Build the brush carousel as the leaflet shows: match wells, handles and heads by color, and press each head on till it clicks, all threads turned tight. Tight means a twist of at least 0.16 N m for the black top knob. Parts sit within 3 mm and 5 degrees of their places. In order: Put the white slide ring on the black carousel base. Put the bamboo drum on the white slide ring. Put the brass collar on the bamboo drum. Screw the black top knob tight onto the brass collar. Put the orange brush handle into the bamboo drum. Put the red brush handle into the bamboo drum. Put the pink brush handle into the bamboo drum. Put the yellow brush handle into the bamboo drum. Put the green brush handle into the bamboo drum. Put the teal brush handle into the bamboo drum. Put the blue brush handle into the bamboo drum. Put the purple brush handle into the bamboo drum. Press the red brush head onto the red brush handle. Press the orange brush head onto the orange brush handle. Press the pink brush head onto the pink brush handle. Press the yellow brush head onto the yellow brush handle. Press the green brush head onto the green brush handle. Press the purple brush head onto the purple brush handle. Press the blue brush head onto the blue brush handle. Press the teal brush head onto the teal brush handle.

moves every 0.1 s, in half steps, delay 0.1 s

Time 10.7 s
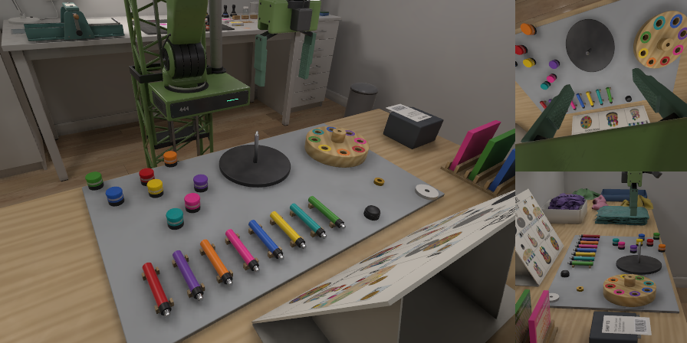C534 R516553410500600500584500555104e471423493

hold
R514508496
R535518492500500500493
R561532487
R579540485500500500495
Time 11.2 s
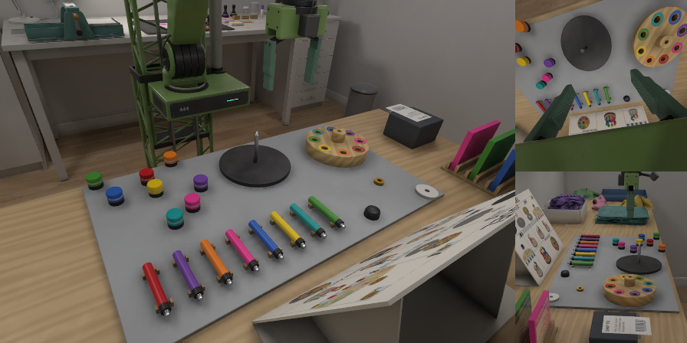C534 R522555409500600500584500554097e473425491

R591548482
R594550481500500500496
R596550481
R596550481500500498495
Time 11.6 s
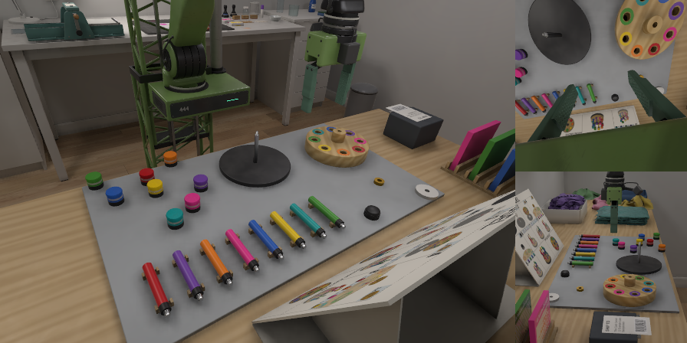C534 R539565405499600500584500554088e487433482

R594550481
R594548481498500498496
R594550479
R594550479500500500495
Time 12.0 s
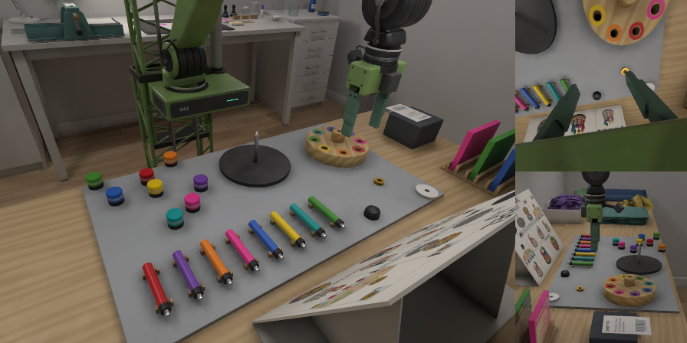C534 R561576401500600500584500554079e503443473

R594550479
R594550481500500498496
R594550481
R594550479500500498496
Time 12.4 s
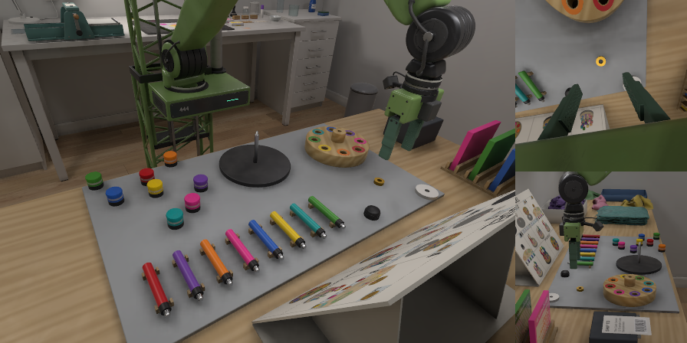C534 R585588396500600501584500554070e518456466

R591548482
R585546484
R561542487
R529536493
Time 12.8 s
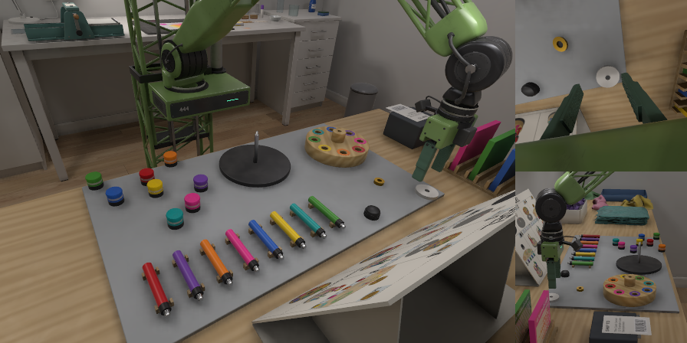C534 R602597393500600501584500554066e533471460

R508520497
R504512500
hold
hold
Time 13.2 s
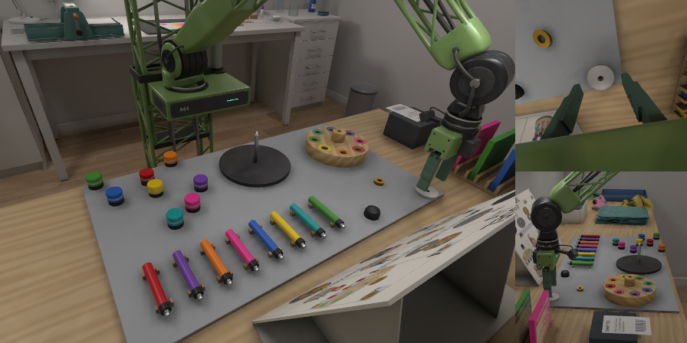C534 R606603392500600501584500554066e537476458

hold
hold
hold
R498516500498500500496
R498532498498500500494
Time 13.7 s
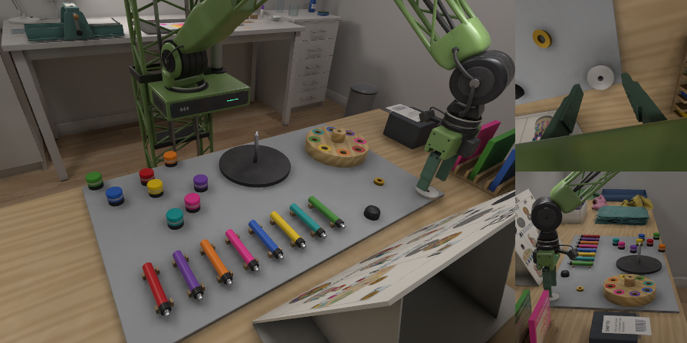C534 R606603392500600500584500554066e537476458

R500536500
R498528500
R498516500
hold
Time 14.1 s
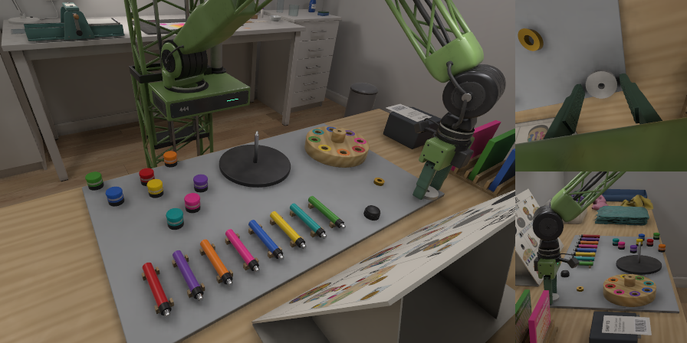C534 R606610392500600500584500554060e538479457

hold
R500500500500500500460
R502500500500500500460
R500500500500500500460
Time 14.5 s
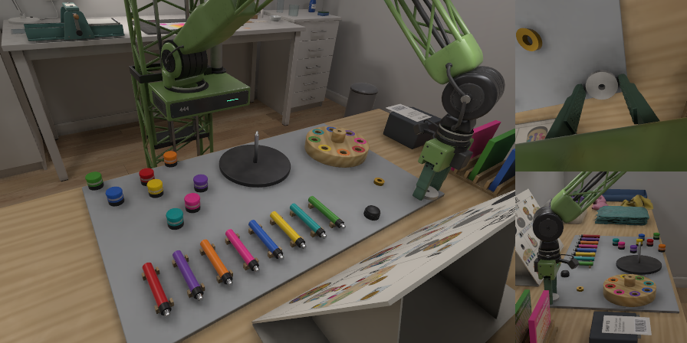C534 R606611392500600500584500554052e538479456

R500500500500500500460
R500500500500500500490
R500500500500500500490
R500500500500500500490
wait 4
R494480501
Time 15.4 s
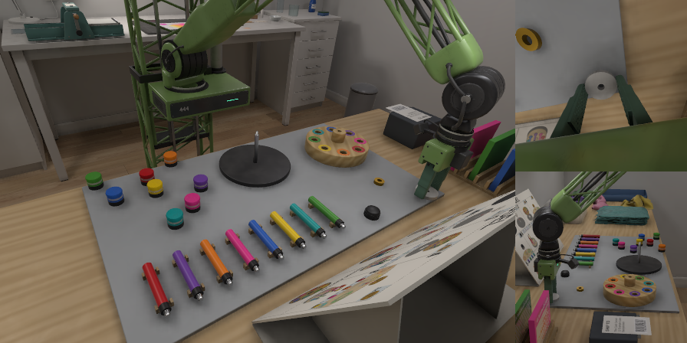C534 R606611392500600500584500554048e538479456

R482460504
R449458512
R419470517
R404474519
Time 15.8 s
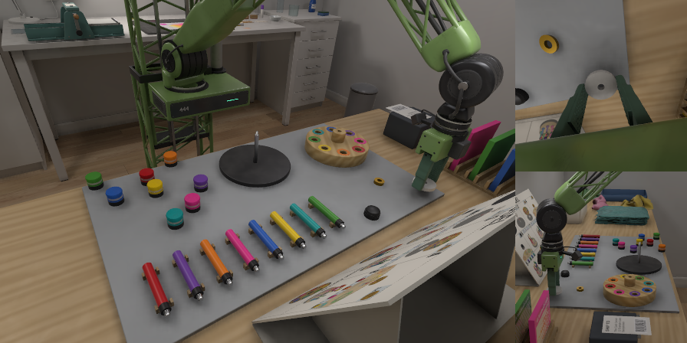C534 R601604393500600499584500554048e534473459

R402474521
R402474521
R402472521
R400474519
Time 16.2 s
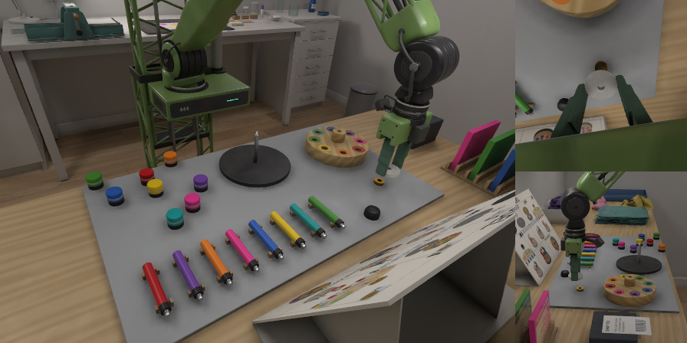C534 R579599397501600499584500554048e520460462

R402474521
R402474521
R402474521
R402474519
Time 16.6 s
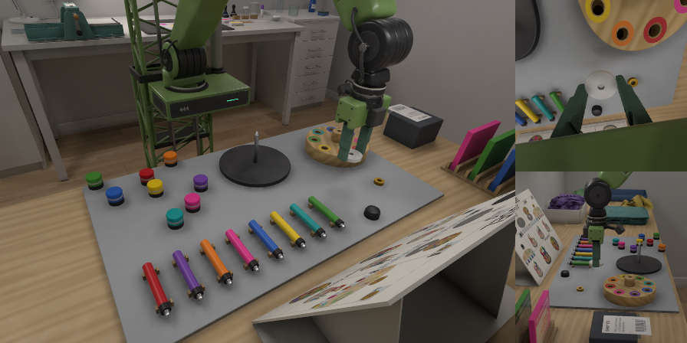C534 R560594401501600499584500554048e505448467

R402474519
R402474521
R402474521
R402474519
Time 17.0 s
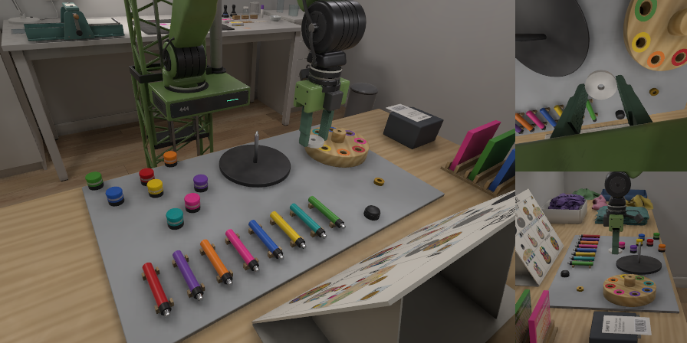C534 R535587407501600499584500554048e491439472

R402474519
R409476518
R421480517
R447496510
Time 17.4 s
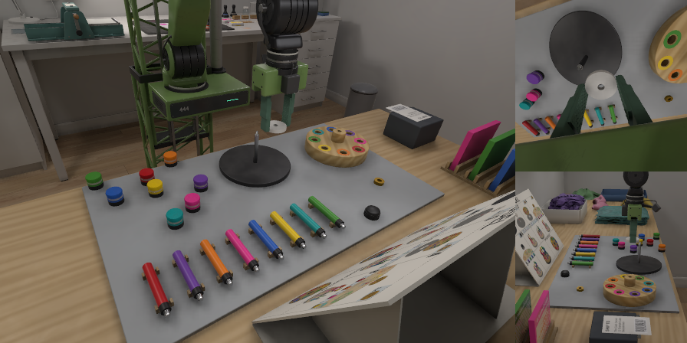C534 R513582411501600499584500554048e477431478

R472510505
R490514501
R496506500
hold
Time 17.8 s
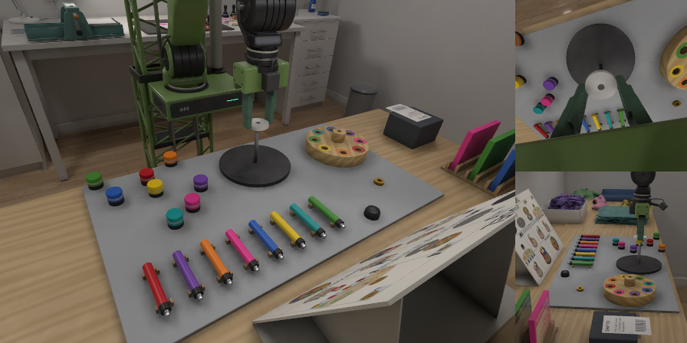C534 R505582413500600500584500554048e473430479

hold
hold
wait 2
R500510502
R500520502
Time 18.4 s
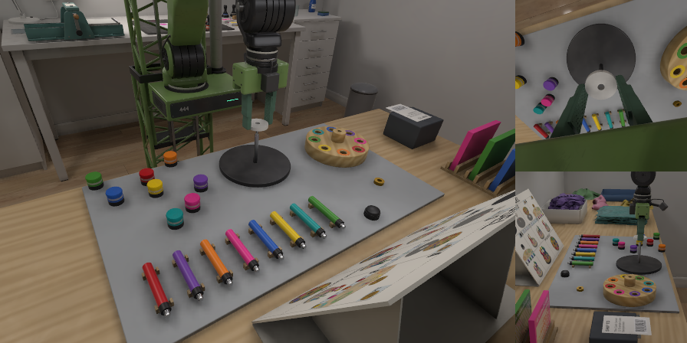C534 R505583413500600500584500554048e473430479

R500524500
R500520500
R500520500
R500524500
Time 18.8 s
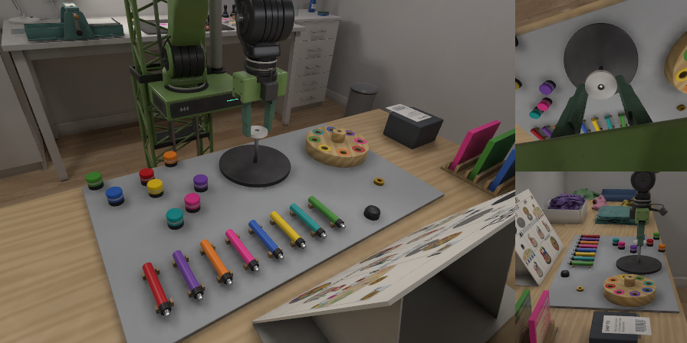C534 R505587413500600500584500554048e475432476

R500534500
R500546500
R500552500
R500554500
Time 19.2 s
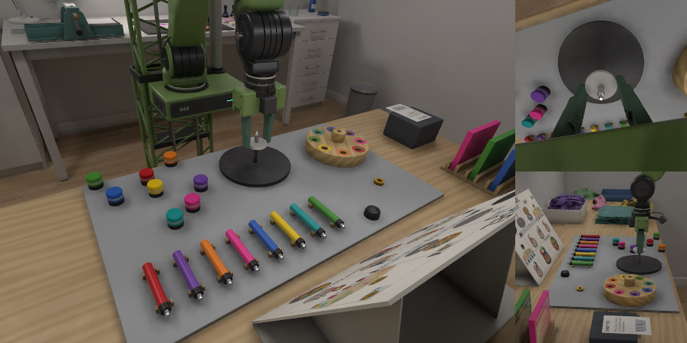C534 R505596413500600500584500554048e477435471

R500546500
R500536500
R500524500
R500516500
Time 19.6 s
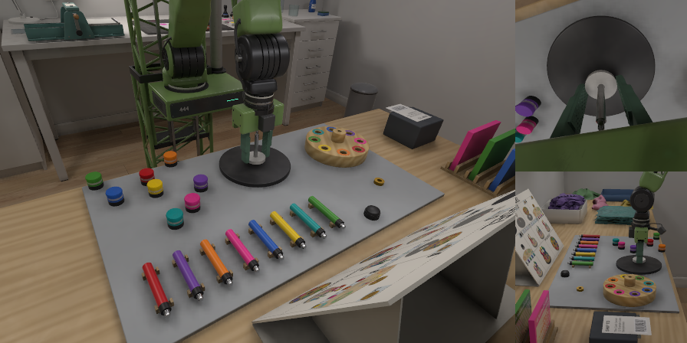C534 R505606413500600500584500554048e481441463

R500508500
hold
hold
R500502500500500500512
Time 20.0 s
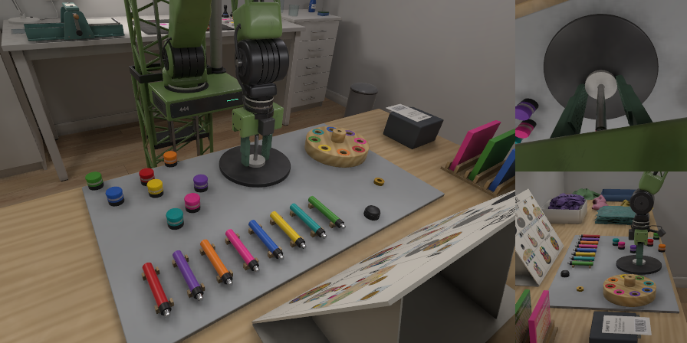C534 R505607413500600500584500554048e482442462

hold
R500500500
hold
hold
hold
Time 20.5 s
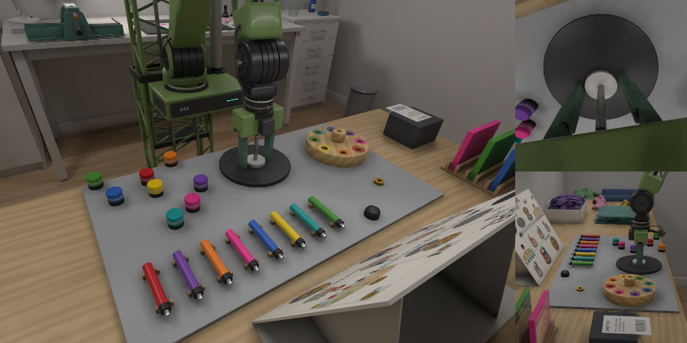C534 R505608413500600500584500554060e482442462

R500478500
R500456500
R500442502
R502438500
